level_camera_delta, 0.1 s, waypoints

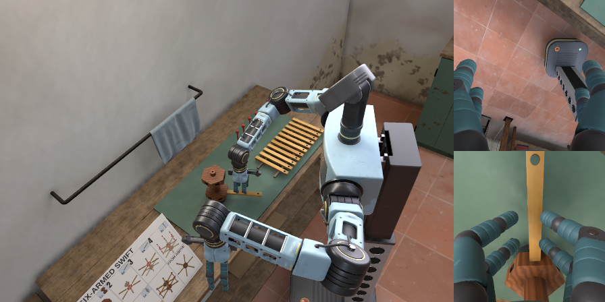R -81 1312 990, -2 100 -1, -18 -2 -98, 23, tips 19 -20 131, 19 20 131, -19 20 131, -19 -20 131. L -116 922 446, 0 100 0, 17 0 99, 112, tips 19 66 131, 19 -66 131, -19 -66 131, -19 66 131. Base. Camera 1404, -8 73 68, 99 11 0

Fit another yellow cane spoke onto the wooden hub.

R595503615501540498499t500501500i500500500m500500500r500501500 L501499501500500500500 B500500500
